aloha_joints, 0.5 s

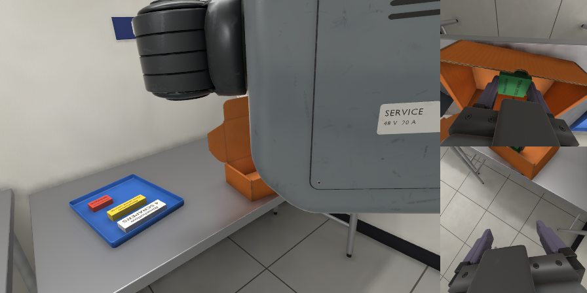R joints 84 59 -95 104 -58 14 49, 477 -215 162, 3 49 -87, 100 -5 0, 94. L joints 91 11 -119 81 -66 -10 18, 547 103 67, 22 16 -96, -59 81 0, 59. Torso joints 447. Base. Camera -291 156 490, 92 15 -36, 12 -99 -9
[1.580, 0.188, -2.078, 1.416, -1.159, -0.182, 0.309, 0.63, 1.458, 1.032, -1.657, 1.820, -1.020, 0.244, 0.859, 1.00, 0.447, 0.000, 0.000, 0.000]

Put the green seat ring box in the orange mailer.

[1.494, 0.159, -2.112, 1.317, -1.090, -0.211, 0.260, 0.74, 1.458, 1.033, -1.657, 1.820, -1.019, 0.245, 0.858, 1.00, 0.447, 0.000, 0.000, 0.000]
